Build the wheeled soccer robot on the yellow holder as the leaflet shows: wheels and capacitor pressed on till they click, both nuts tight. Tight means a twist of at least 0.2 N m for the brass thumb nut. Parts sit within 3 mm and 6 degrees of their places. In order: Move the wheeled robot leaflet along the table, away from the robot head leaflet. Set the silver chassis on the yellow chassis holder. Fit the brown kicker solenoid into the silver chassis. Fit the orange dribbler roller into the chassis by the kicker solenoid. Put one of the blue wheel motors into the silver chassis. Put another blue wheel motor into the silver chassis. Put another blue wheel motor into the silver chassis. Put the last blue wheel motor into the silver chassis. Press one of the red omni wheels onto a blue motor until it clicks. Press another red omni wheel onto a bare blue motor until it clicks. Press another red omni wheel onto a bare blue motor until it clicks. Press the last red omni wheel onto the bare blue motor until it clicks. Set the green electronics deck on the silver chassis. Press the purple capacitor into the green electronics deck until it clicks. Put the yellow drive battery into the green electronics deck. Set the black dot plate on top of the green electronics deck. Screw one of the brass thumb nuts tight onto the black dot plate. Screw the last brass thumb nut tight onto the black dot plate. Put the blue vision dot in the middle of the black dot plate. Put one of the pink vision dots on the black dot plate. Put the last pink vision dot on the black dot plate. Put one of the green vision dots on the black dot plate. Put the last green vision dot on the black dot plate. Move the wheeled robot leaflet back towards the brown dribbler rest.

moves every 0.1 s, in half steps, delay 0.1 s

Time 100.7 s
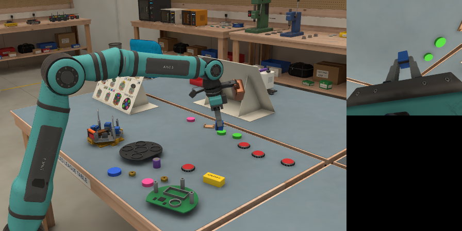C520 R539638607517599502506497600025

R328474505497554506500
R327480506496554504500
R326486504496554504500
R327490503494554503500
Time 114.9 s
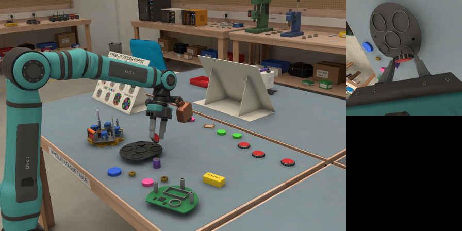C520 R476648600481591464555540573050

R385500632560466557500
R388506629561468552500
R394518621563470548500
R415536591556476541500
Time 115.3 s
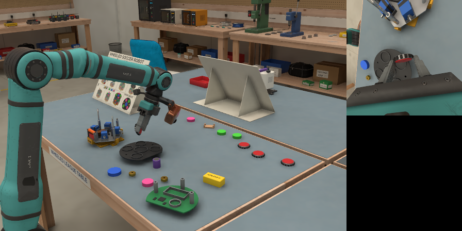C520 R457648622458590487527526593050

R441546554547482531500
R459538524532490520500
R469522507
R477508502
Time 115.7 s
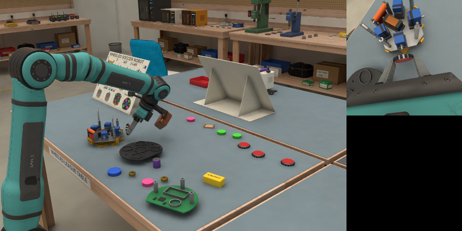C520 R446655634442581505512503599050

hold
hold
hold
hold
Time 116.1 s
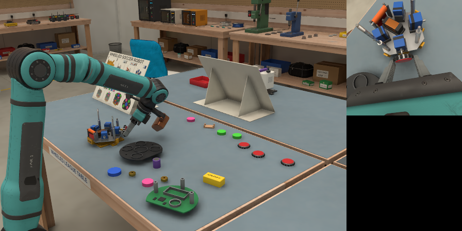C520 R443656635440580507512500599050

hold
hold
R500498497
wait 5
R497498497
R496500496501500501500
R492500497
R489498497
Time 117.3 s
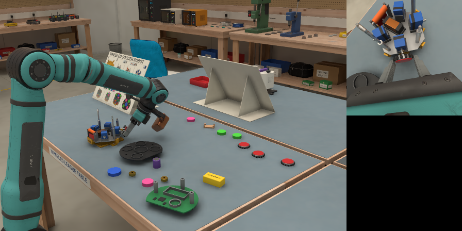C520 R443656635440580507512500599050

R485498498
R485496498
R484496501
R484498501
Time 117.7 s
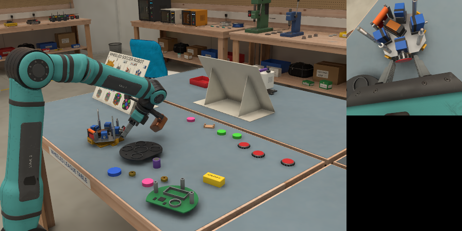C520 R441656634440580507512500599050

R479498500
R500498497
hold
hold
